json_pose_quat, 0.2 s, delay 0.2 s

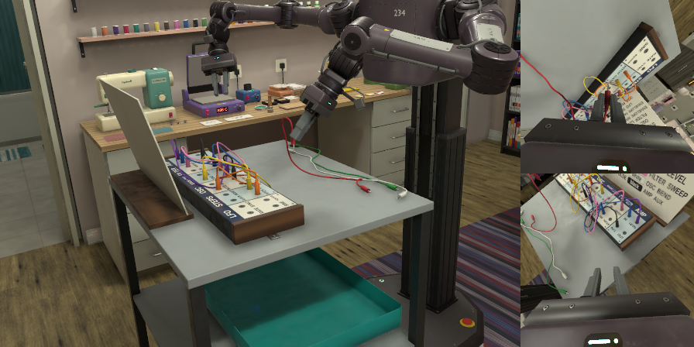R 450 -428 208, 32 46 -83, 70 -70 -12, 22. L 540 42 164, 53 -29 -79, 82 42 39, 10. Base. Camera 1323 942 491, -56 -76 -33, -79 61 -6
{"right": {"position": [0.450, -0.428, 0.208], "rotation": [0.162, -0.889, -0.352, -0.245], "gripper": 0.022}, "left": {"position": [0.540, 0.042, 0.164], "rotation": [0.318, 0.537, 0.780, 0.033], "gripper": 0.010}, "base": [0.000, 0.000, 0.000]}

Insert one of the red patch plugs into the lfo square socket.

{"left": {"position": [0.632, 0.086, 0.159], "rotation": [0.349, 0.180, 0.920, -0.013], "gripper": 0.000}, "base": [0.000, 0.000, -0.001]}
